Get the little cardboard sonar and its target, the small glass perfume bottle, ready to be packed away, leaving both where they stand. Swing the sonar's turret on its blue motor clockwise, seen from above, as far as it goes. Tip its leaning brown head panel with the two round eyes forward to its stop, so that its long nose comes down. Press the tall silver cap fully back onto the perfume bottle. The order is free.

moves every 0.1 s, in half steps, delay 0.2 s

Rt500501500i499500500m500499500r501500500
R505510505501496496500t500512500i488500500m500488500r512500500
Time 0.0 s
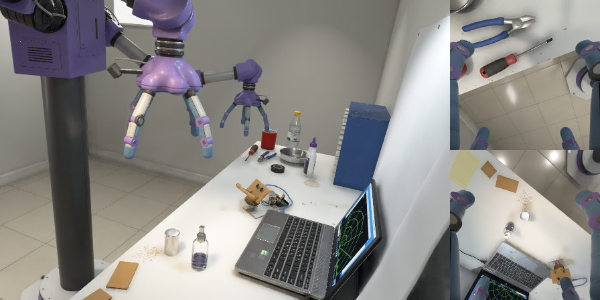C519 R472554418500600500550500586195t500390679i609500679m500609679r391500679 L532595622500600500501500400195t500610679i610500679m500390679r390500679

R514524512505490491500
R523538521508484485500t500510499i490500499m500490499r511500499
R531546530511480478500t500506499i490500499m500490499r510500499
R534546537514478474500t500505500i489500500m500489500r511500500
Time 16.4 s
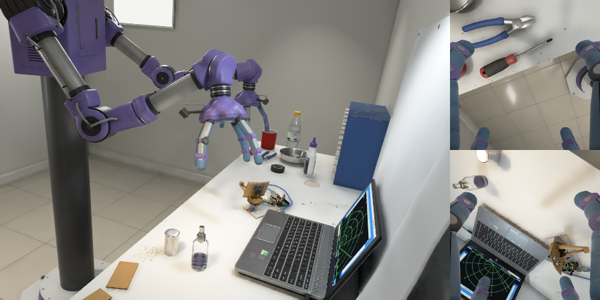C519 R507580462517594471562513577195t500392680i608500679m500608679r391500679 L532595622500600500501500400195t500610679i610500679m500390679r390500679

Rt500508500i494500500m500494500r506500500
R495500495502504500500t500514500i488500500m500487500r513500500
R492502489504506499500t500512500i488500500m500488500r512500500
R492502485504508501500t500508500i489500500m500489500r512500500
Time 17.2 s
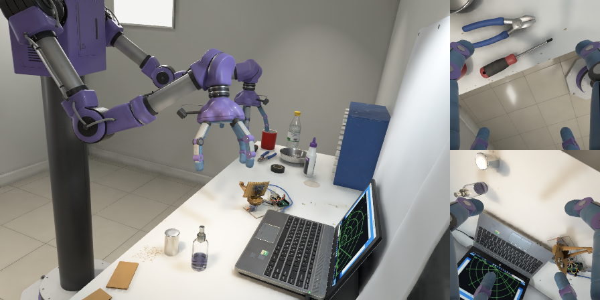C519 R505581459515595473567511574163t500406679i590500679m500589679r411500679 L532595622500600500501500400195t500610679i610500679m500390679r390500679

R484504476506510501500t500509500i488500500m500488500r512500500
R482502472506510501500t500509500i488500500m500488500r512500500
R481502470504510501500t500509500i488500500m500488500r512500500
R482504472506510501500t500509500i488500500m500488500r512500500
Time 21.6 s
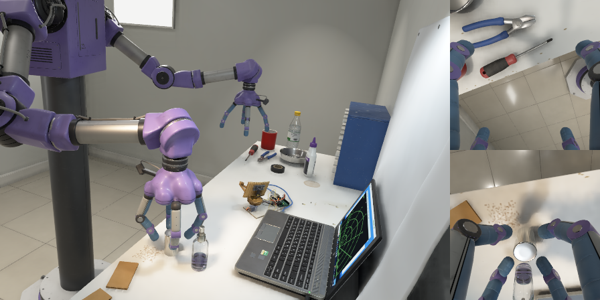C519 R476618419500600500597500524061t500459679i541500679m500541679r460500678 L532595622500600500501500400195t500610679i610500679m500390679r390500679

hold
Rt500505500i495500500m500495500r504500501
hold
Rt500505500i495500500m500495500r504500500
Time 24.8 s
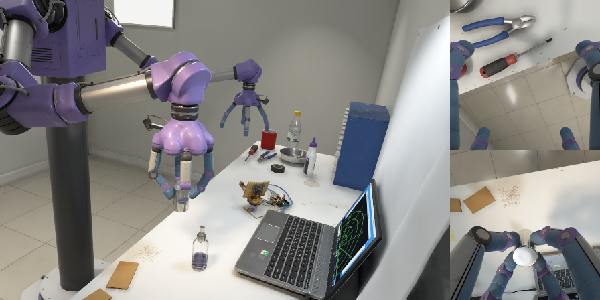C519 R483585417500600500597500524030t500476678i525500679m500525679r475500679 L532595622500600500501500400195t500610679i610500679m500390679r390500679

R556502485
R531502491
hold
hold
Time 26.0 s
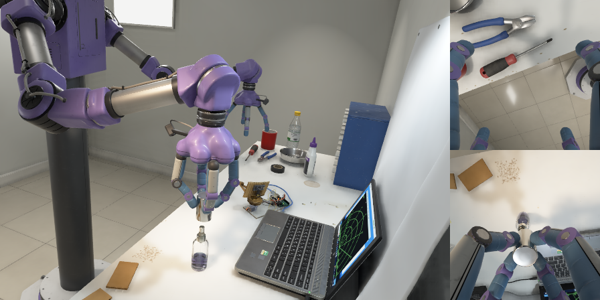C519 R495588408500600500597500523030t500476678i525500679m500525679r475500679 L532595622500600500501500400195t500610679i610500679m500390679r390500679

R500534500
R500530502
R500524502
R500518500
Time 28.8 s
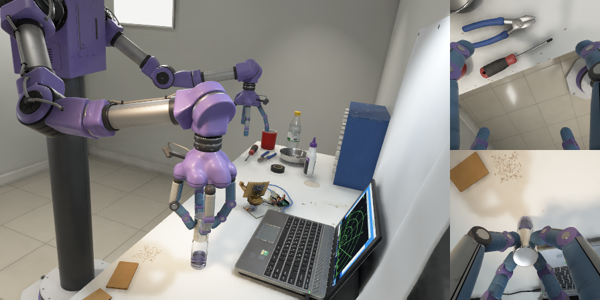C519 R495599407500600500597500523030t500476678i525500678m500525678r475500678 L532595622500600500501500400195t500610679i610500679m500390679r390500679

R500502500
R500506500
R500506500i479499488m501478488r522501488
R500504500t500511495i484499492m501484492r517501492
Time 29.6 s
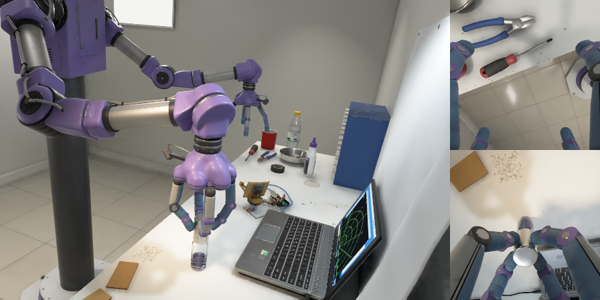C519 R495600407500600500597500524031t500475679i526500679m500526679r475500679 L532595622500600500501500400195t500610679i610500679m500390679r390500679

Rt500494500i506500500m500506500r493500500
Rr495500500
Rm500502500
hold
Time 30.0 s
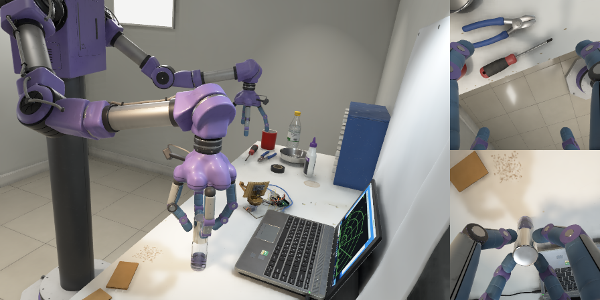C519 R495600407500600500597500523044t500468679i532500679m500532679r468500679 L532595622500600500501500400195t500610679i610500679m500390679r390500679

hold
R500478500t500488500i512500500m500512500r488500500
R498454500t500485500i514500500m500515500r486500500
R496432503r488500500
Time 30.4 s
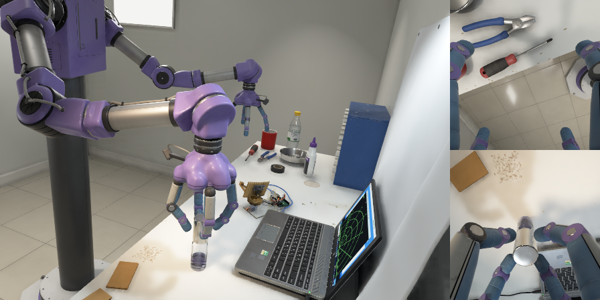C519 R495598407500600500597500523051t500464679i535500679m500535679r465500679 L532595622500600500501500400195t500610679i610500679m500390679r390500679

R489424508
R472424518t500499500
R457434527
R454450527
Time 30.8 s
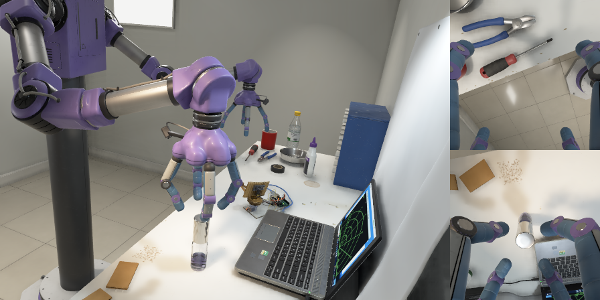C519 R493585408501600500597499523075t500453679i546500679m500547679r453500679 L532595622500600500501500400195t500610679i610500679m500390679r390500679

R463466522
R479482511
R492494503
hold
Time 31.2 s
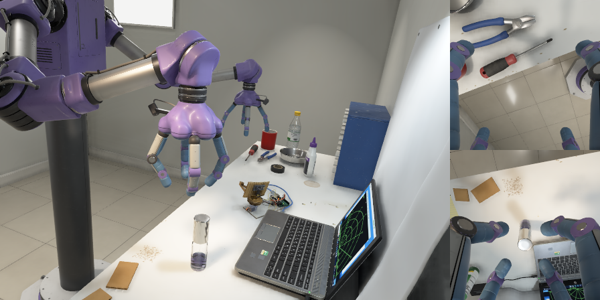C519 R485575414501600499597499523075t500452679i547500679m500547679r453500679 L532595622500600500501500400195t500610679i610500679m500390679r390500679

hold
hold
hold
hold
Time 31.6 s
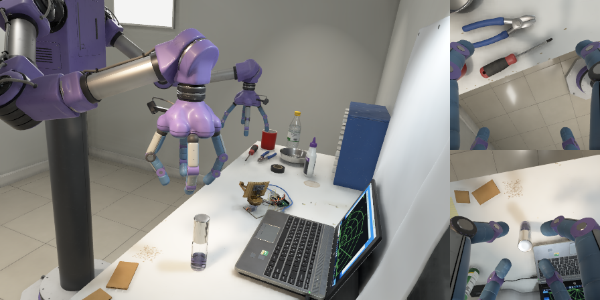C519 R484575414500600500597500523075t500452679i547500679m500547679r453500679 L532595622500600500501500400195t500610679i610500679m500390679r390500679

hold
hold
hold
hold
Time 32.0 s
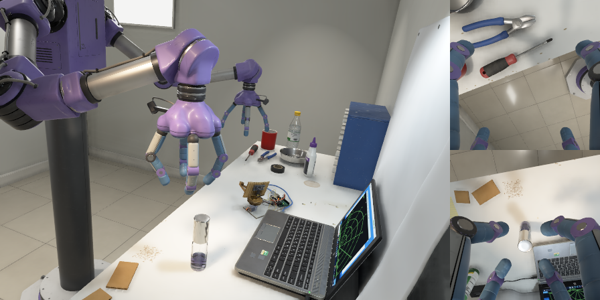C519 R484575414500600500597500523075t500452679i547500679m500547679r453500679 L532595622500600500501500400195t500610679i610500679m500390679r390500679

hold
hold
hold
hold
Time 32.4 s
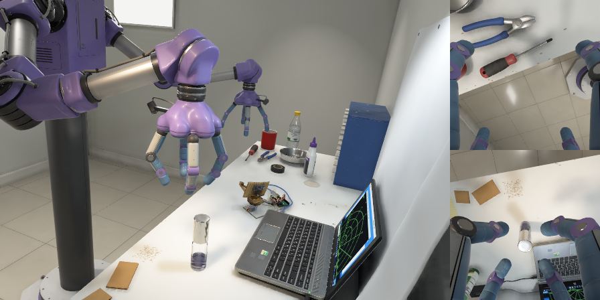C519 R484575414500600500597500523075t500452679i547500679m500547679r453500679 L532595622500600500501500400195t500610679i610500679m500390679r390500679

hold
hold
hold
hold
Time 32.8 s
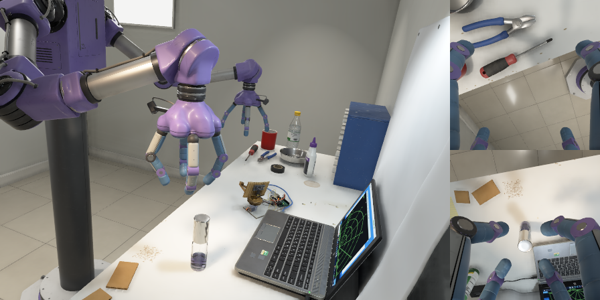C519 R484575414500600500597500523075t500452679i547500679m500547679r453500679 L532595622500600500501500400195t500610679i610500679m500390679r390500679

done
